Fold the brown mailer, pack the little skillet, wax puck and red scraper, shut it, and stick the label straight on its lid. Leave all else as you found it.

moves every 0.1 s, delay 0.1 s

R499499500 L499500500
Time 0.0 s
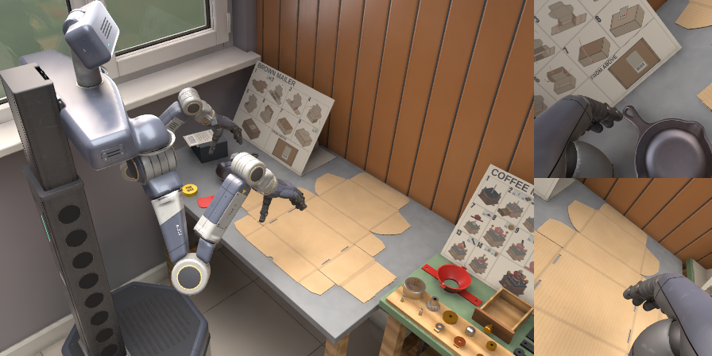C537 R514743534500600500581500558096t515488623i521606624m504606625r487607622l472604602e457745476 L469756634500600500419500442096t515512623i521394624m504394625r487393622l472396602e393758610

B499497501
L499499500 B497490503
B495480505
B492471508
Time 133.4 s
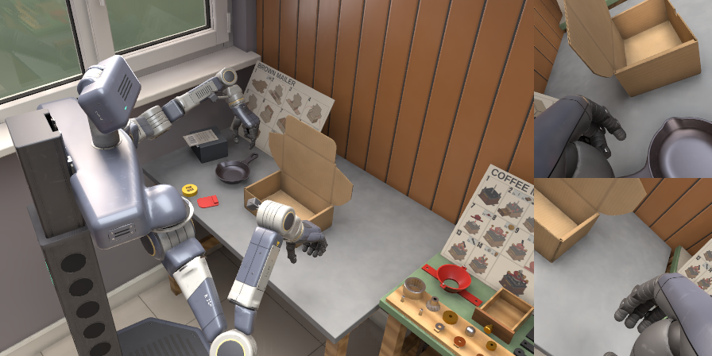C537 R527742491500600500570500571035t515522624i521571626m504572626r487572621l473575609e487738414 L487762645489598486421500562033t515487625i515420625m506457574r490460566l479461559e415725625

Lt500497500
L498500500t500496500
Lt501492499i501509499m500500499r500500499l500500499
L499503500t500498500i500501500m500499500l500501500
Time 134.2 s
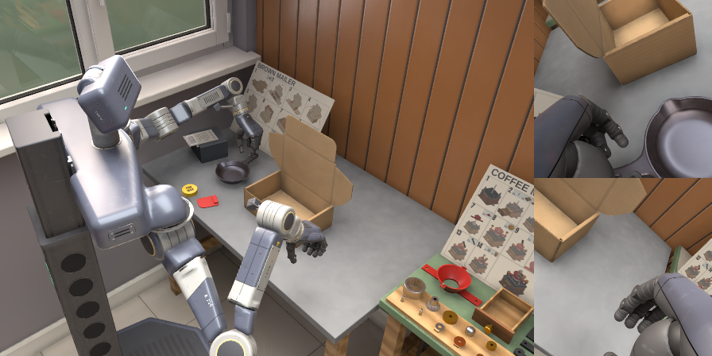C537 R527742491500600500570500571035t515522624i521571626m504572626r487572622l473575609e487738414 L487775646489598486422500563021t515479624i516427625m506457574r490460566l479461560e417728624

L499522499
L499514499
L499506500l500500499
L499502500
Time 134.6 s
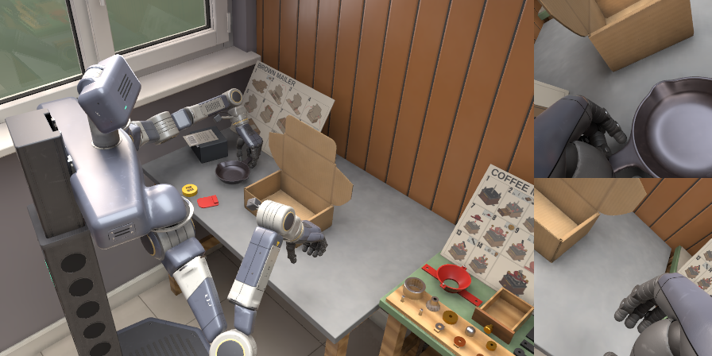C537 R527742491500600500570500571035t515522624i521571626m504572626r487572622l473575609e487738414 L487782646489598487422500563025t515481624i515425625m506457575r490460566l479461560e418730622

hold
L499499499r500500501
hold
Lt500496500i500503500
Li500504500
Lt499496500i500504500
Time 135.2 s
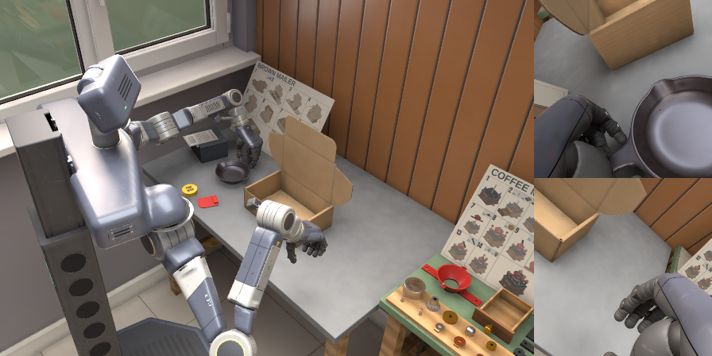C537 R527742491500600500570500571035t515522624i521571626m504572626r487572621l473575609e487738414 L487782646489599487422500563021t516478624i515427625m506457575r490460566l478461559e417730622

Lt499497500i500504500
Lt500497500i500504500
Lt500497500i500504500
Lt500497500i500504500
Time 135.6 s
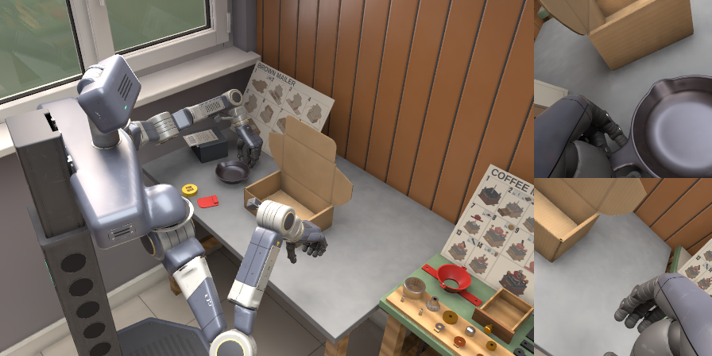C537 R527742491500600500570500571035t515522624i521571626m504572626r487572622l473575609e487738414 L487782646489599487422500563015t515475624i515432625m506457575r490460566l478461559e417730622

Lt500497500i500504500
Lt500497500i500504500
Lt500497500i500504500
Lt500496500i500505500
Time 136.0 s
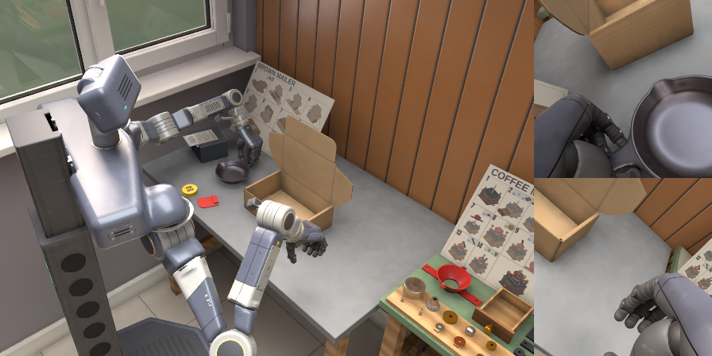C537 R527742491500600500570500571035t515522624i521571626m504572626r487572621l473575609e487738414 L487782646489599487422500563010t515471624i515437625m506457575r490460566l478461559e417730622

Li500505500
Lt500496500i501505500
Lt500495499i501506498m500500499r500500499
Lt502484495i503517494m500500497r500500497l501500498
Lt503474490i505526488
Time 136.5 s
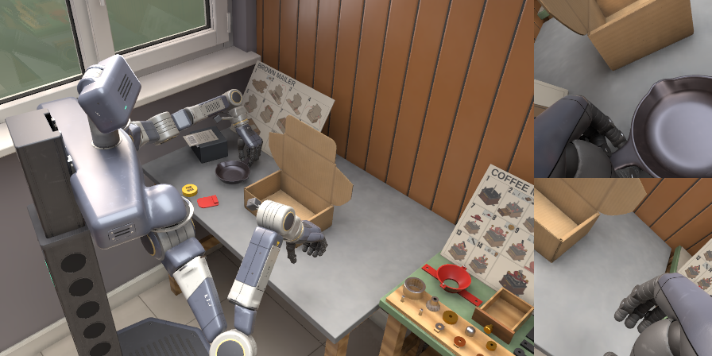C537 R527742491500600500570500571035t515522624i521571626m504572626r487572621l473575609e487738414 L487782646489599487422500563005t515468624i516441625m506456574r490460566l478461559e417730622

Lt503471487i505528486m500500497r500500497l501499497
Lt503475488m500500497r500500497
Li504520490m500500497r500500497l501500498
Lm500500497r500500497l500500498
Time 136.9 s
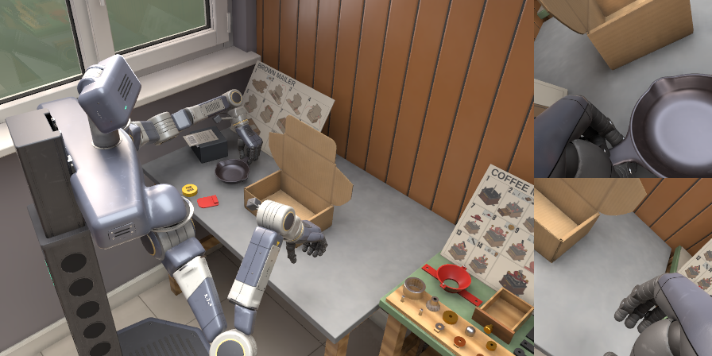C537 R527742491500600500570500571035t515522624i521571626m504572626r487572621l473575609e487738414 L487783646489599487422500563000t516461622i518450622m506456570r490460562l479460556e417731622

Lm500500497l500500498
Lm500500497r500499497l500500498
Lt503474487i505524487m500500497l500499498
L500497499t504470484i506527483m500500497r500499497l500499498
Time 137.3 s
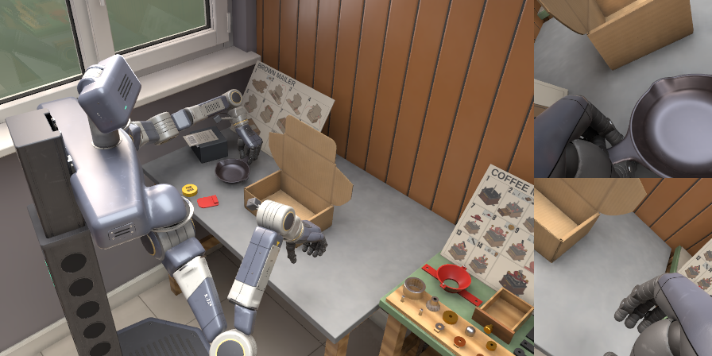C537 R527742491500600500570500571035t515522624i521571626m504572626r487572622l473575609e487738414 L487782646489599487422500563000t516460622i517449623m506456566r490459559l479460553e417731622

L500497498i506527484
Lt504469483i506528483m500499498r500499498l500499499
L499498499l500499499
hold
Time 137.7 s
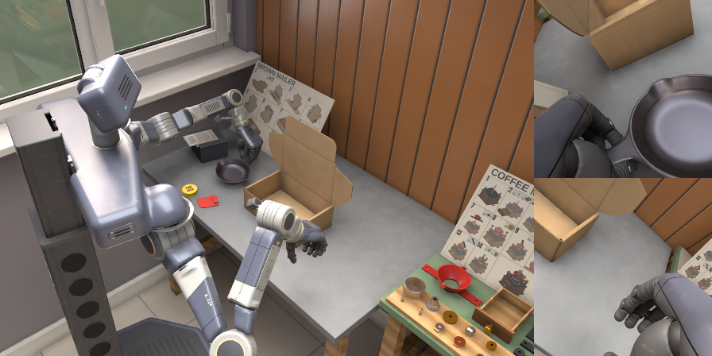C537 R527742491500600500570500571035t515522624i521571626m504572626r487572621l473575609e487738414 L487782646489599487422500563000t516460621i517450622m506455563r490458557l478458551e417731622

hold
L499483499
L499467498
L499460492499496500500
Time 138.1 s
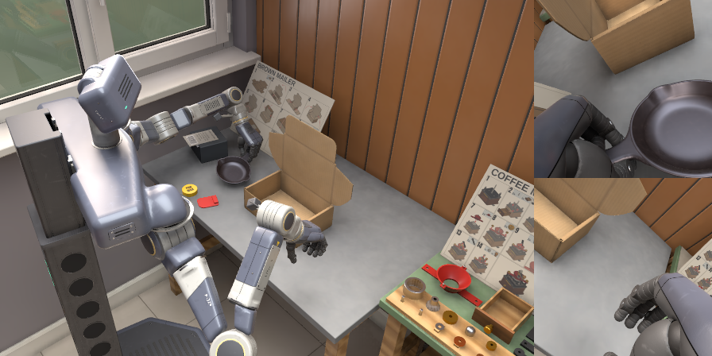C537 R527742491500600499570500571035t515522624i521571626m504572626r487572621l473575609e487738414 L487776646490599487422500563000t516459621i517449622m506455563r490458556l478458551e416729623

L499462485499491501500t504470484r499499499
L499467477499486501500e477508502
L499472472499483500500
L499476469498481500500
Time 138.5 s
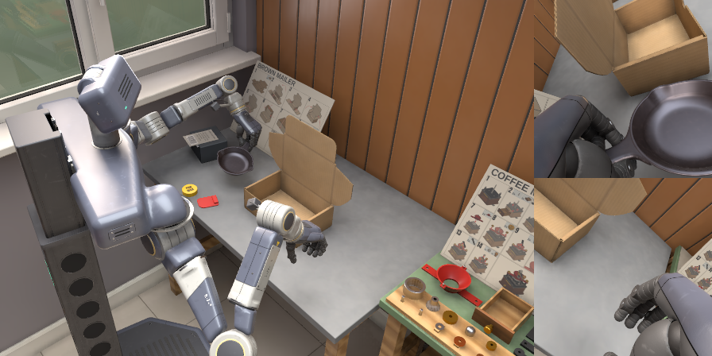C537 R527742491500600500570500571035t515522624i521571626m504572626r487572622l473575609e487738414 L487761637492599486412500547000t517459621i517449622m506455563r489457556l478458551e406733624

L500478469498481500500
L503481469499482501500
L505483470499482501500
L508486470498481500500e496506497
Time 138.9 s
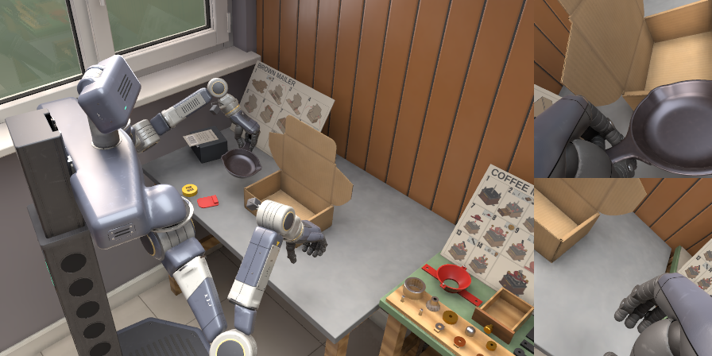C537 R527742491500600500570500571035t515522624i521571626m504572626r487572622l473575609e487738414 L489754623496599484402500520000t517459621i517449622m506455563r489457556l478458551e400739621

L510488471498481500500e500504498
L513490471498482500500e506502498
L515491470498482500500
L517494471498481500500
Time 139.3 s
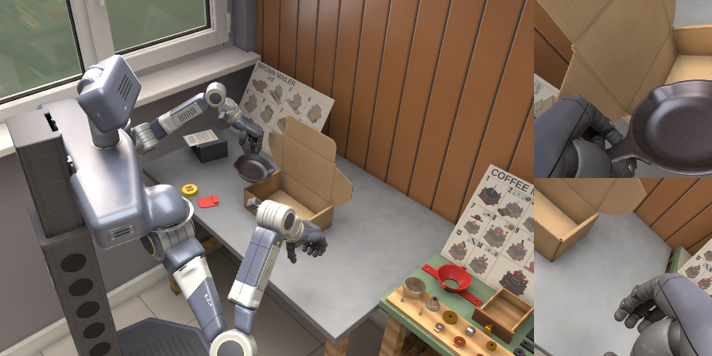C537 R527742491500600500570500571035t515522624i521571626m504572626r487572622l473575609e487738414 L495750610501599483400500491000t517459621i517449622m506455563r489457556l478458551e402740620

L519496471498481500500
L520497471499481500500
L521497471499481500500
L521497471499482499500
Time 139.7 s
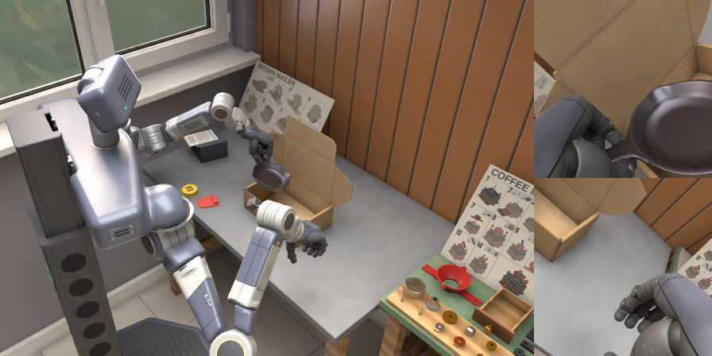C537 R527742491500600500570500571035t515522624i521571626m504572626r487572622l473575609e487738414 L504749598506598484407499463000t517459621i517449622m506455563r489457556l478458551e413740619

L521498472499482499500e534492493
L521498472499481500500e537490490
L520497474499482500500e537491487
L512497483499489499500e522495491
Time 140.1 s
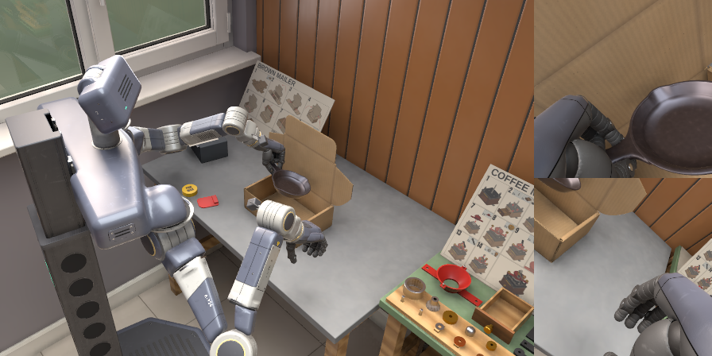C537 R527742491500600500570500571035t515522624i521571626m504572626r487572622l473575609e487738414 L514749585510599486421499438000t517459621i517449622m506455563r489457556l478458551e430736614

hold
hold
hold
L498498500499500498500
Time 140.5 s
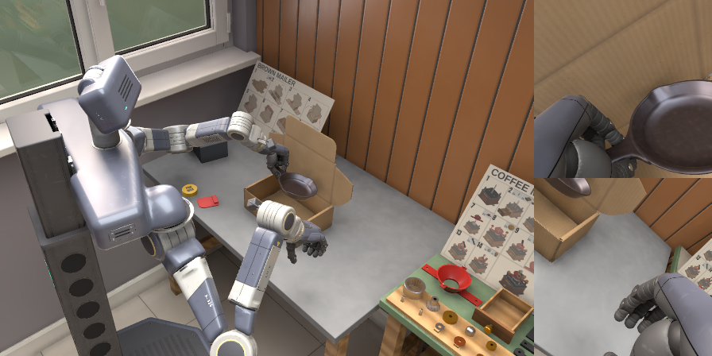C537 R527742491500600500570500571035t515522624i521571626m504572626r487572622l473575609e487738414 L515749584511598486423499436000t517459621i517449622m506455563r489457556l478458551e431735613

hold
L500507500
L501525501499499500500
L500538501499498500500
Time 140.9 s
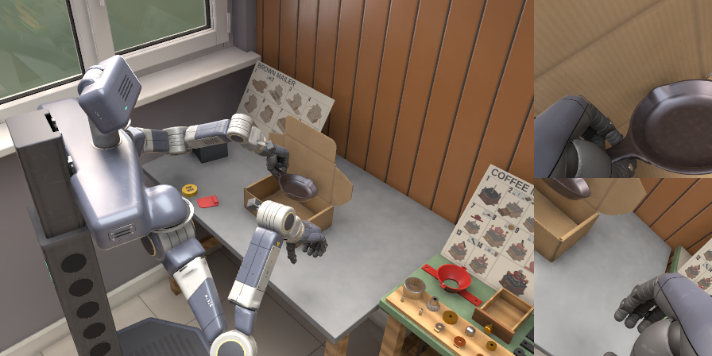C537 R527742490500600500570500571035t515522624i521571626m504572626r487572621l473575609e487738414 L516755584511598486424499435000t517459621i517449622m506455563r489457556l478458551e429739612

L499540501e486519494
L499539500e486517494
L499538500e487517493
L498533499
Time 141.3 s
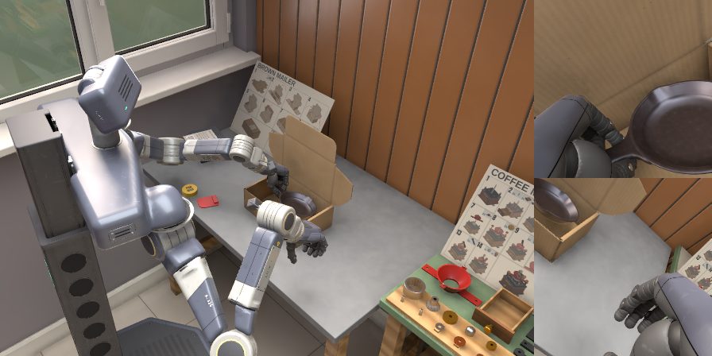C537 R527742491500600500570500571035t515522624i521571626m504572626r487572621l473575609e487738414 L516774584511598486424499435000t517459621i517449622m506455563r489457556l478458551e423747609

L498523500
L499514500500500500500t501484493i503516493
Lt501500500i500501500
Lt500501500i500499500
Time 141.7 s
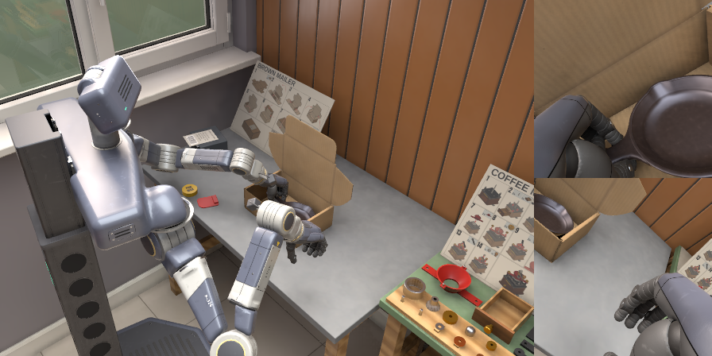C537 R527742491500600500570500571035t515522624i521571626m504572626r487572622l473575609e487738414 L516781584511599487424499435000t516461622i517448623m506455563r489457556l478458551e421750607

Lt501501500i500498500
L499499500t501501500i500497500
Lt500507500i499490501m500500502r500501502l500501501
Lt499515501i498483501m500499504r501504503l501503503
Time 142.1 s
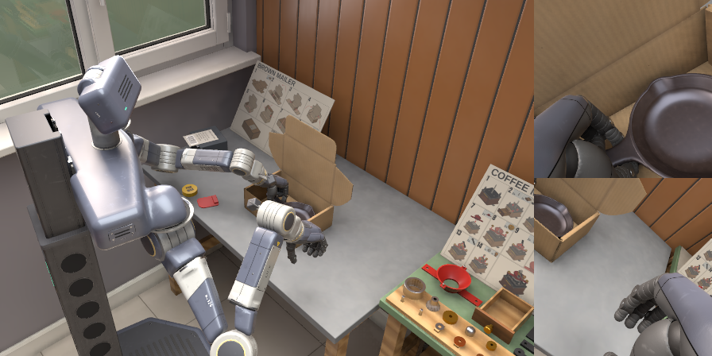C537 R527742491500600500570500571035t515522624i521571626m504572626r487572621l473575609e487738414 L516781584511598486424499435002t517466622i516442624m506455563r489457556l478458551e421750607

Lt499517501i499482501m500501504r500501505l500501504
Li499487501m500502507r500501503l501501503
Lt500503501i500497501m500502507r500499505l500499504
Lt500498501i500502500l501501504
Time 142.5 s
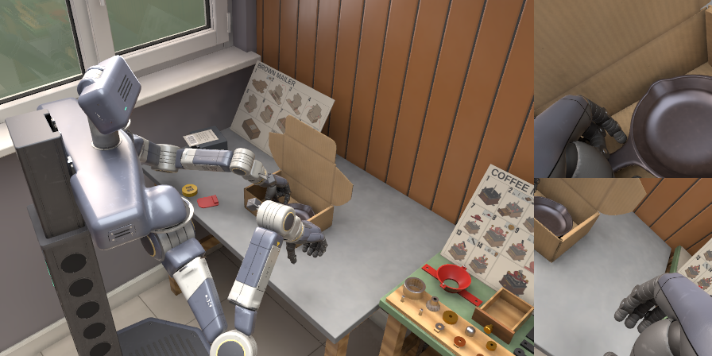C537 R527742490500600500570500571035t515522624i521571626m504572626r487572621l473575609e487738414 L516781584511598486424499435026t515482624i515424625m506457571r490459561l478460556e421750607

Li500504500m500500503r500499503l501501504
Li500502500r500500502
hold
Lr500501501
Lr500501501
hold
L499501501
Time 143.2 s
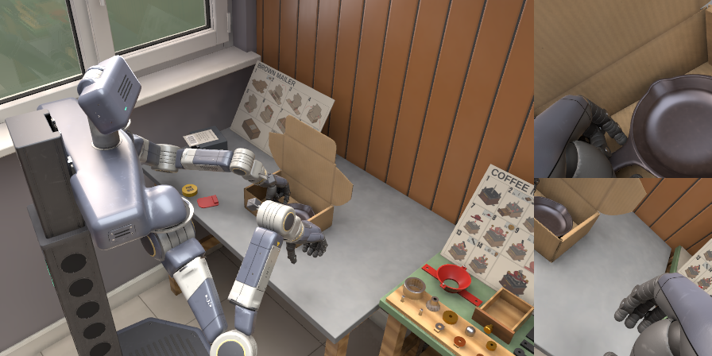C537 R527742491500600500570500571035t515522624i521571626m504572626r487572621l473575609e487738414 L516781584511598486424499435022t516479624i515427625m506457574r490460566l479461560e421750607

hold
hold
hold
L498476500
L498453501e513480510
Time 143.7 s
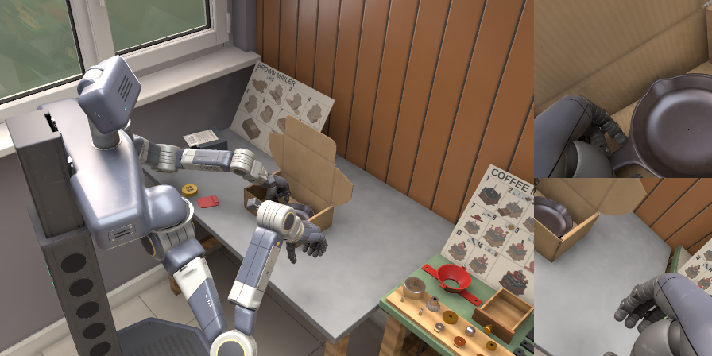C537 R527742491500600500570500571035t515522624i521571626m504572626r487572622l473575609e487738414 L516780584510598486425499434022t516479624i515427625m506457574r490460566l479461560e422749608

L496447501500503500500e513476513
L493453501501507500500t500501500i500499500e508479513
L488468502501512499500e495488512
L484483503501516499500t500502500i500499500
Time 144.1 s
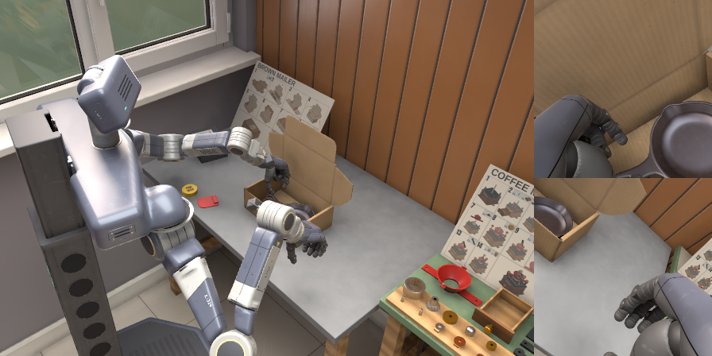C537 R527742490500600500570500571035t515522624i521571626m504572626r487572622l473575609e487738414 L514759585510599487420500440022t516479624i515427625m506457574r490460566l479461560e424741614

L482493504502518500500i500499500
L482498504502519500500i500499500
L482500504501519499500i500499500
L482501504501518499500t500502500i500498500
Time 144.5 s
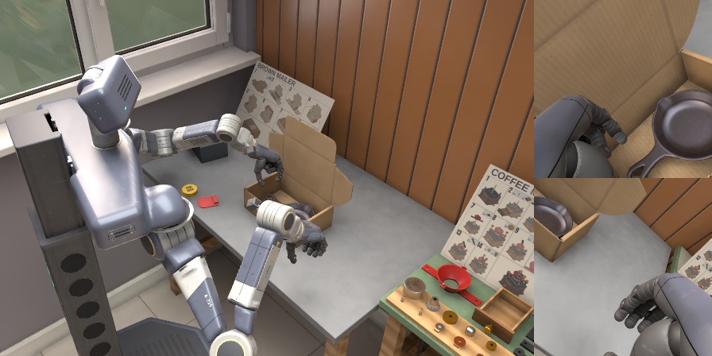C537 R527742491500600500570500571035t515522624i521571626m504572626r487572621l473575609e487738414 L506756587507599487406502465024t515481624i515426625m506457574r490460566l479461560e414742617

L482501503502518499500e478501505
L483501503502519499500
L483501504501518500500i500499500
L482501504501518500500t500502500i500499500
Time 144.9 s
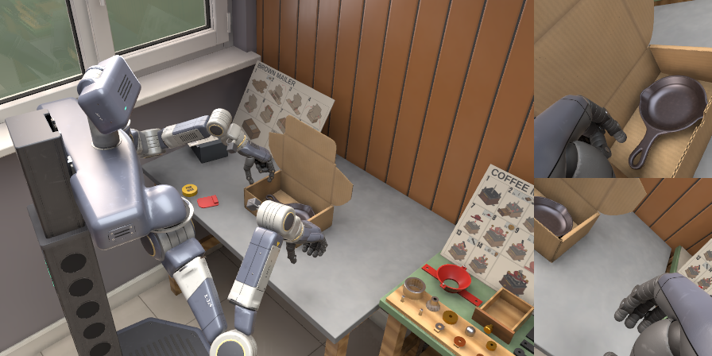C537 R527742491500600500570500571035t515522624i521571626m504572626r487572622l473575609e487738414 L498757588505599488400504493027t515482624i515424625m506457574r490460566l479461560e404743618

L482501504502519499500
L483501503502519499500i500498500
L483501503502518500500
L482501504502518500500t500501500
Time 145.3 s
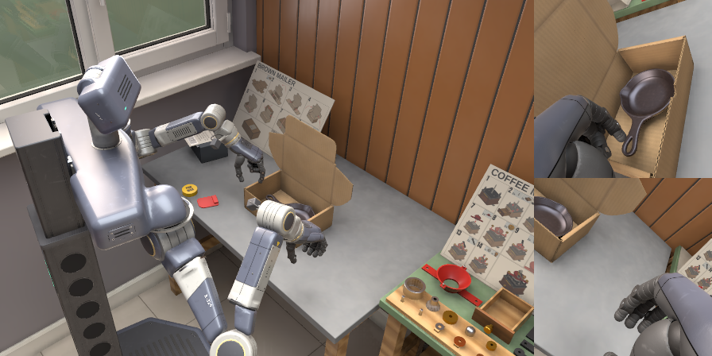C537 R527742491500600500570500571035t515522624i521571626m504572626r487572622l473575609e487738414 L491757590502599490403505522029t515484624i515422625m506457574r490460566l479461560e397744619

L482500504501518499500
L482501503501518499500t500502500i500499500e491496502
L482501503502519500500
L482501503502519500500t500502500i500498500
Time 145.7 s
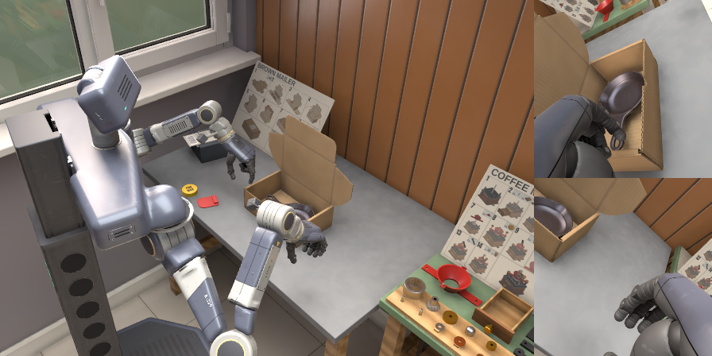C537 R527742491500600500570500571035t515522624i521571626m504572626r487572621l473575609e487738414 L483758591501600492413505548031t515485624i515421625m506457574r490460566l479461560e393743619

L483501503502518499500
L483501503502518499500t500502500i500498500
L482501504502518500500
L482501503502518500500t500502500i500498500
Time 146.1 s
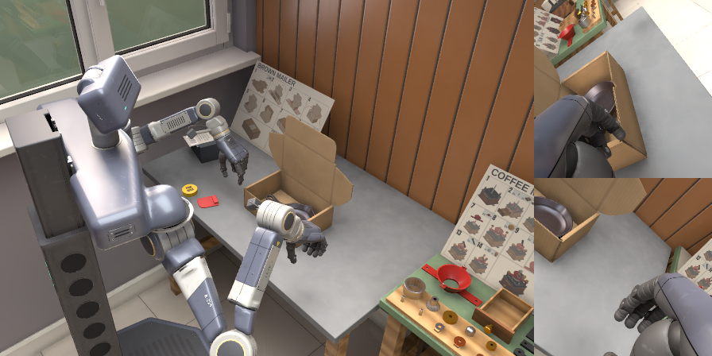C537 R527742491500600500570500571035t515522624i521571626m504572626r487572622l473575609e487738414 L475759593500600495430504571034t515487624i515419625m506457574r490460566l479461560e391742620

L483501503502519500500t500501500i500499500
L483501503502519500500t500501500i500499500
L482501503501518500500t500501500i500499500e498494504
L482503503501518500500t500502500e496494503
